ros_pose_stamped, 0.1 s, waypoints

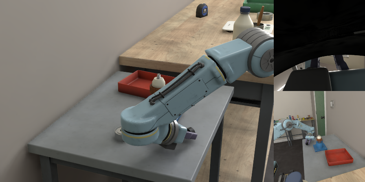R 483 301 25, -44 -77 -46, 87 -49 0, 28. Camera 262 1191 555, 35 -84 -41, -92 -38 -1
pose: {position: {x: 0.4828, y: 0.3008, z: 0.0250}, orientation: {x: 0.738, y: 0.431, z: -0.448, w: 0.262}}
gripper: {position: 0.0285}

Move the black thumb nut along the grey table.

pose: {position: {x: 0.4829, y: 0.3003, z: 0.0249}, orientation: {x: 0.742, y: 0.429, z: -0.445, w: 0.259}}
gripper: {position: 0.0227}
